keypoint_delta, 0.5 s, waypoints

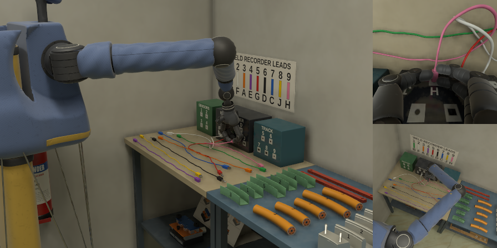R 223 697 2225, 15 98 16, -53 -6 85, 5, tips 0 -15 158, 15 11 160, -15 14 160. Base. Camera 739, 0 26 97, 100 2 0

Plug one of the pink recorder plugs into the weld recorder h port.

R510500506497500505503500495t500515490i500490493m500485493 B500500501
